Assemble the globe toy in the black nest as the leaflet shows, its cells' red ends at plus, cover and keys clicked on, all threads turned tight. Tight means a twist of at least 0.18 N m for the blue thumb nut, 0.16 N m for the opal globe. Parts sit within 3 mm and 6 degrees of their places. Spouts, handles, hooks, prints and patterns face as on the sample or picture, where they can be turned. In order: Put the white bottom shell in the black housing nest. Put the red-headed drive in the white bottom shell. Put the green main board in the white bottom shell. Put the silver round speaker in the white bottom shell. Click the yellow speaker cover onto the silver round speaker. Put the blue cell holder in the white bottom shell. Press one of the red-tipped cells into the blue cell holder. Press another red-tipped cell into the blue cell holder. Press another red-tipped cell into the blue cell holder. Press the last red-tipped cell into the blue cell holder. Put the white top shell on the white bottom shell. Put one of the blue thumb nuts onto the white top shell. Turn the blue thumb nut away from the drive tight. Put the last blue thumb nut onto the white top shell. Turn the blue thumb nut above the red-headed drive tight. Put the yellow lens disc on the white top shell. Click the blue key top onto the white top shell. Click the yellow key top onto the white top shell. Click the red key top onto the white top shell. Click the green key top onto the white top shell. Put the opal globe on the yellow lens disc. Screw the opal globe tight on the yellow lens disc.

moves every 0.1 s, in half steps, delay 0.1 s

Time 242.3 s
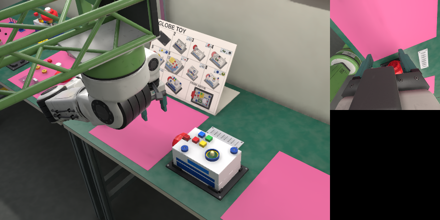C540 R465732527501600499583500555075e397674479

B481538500
B482536500
B483534500
B485530500
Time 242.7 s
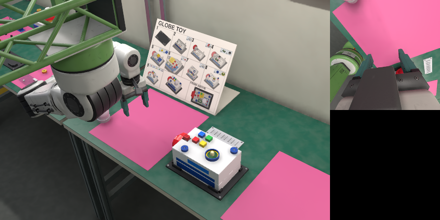C540 R449732535501600499583500555075e380674486

B487525500
B489520500
B492515500
B495510500
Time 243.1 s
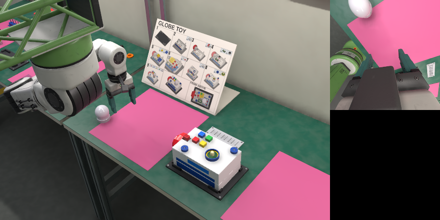C540 R438732539501600499583500555075e371674490

hold
hold
hold
R482506513500506500500
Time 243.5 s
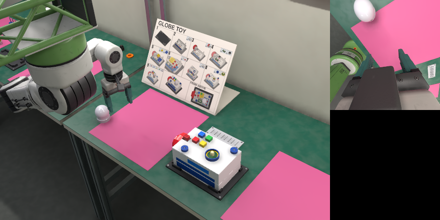C540 R437732540501600499583500555075e370674491

R462514529500512498500
R439522545500518498500
R425526556500522498500
R417530561500526498500e488482500
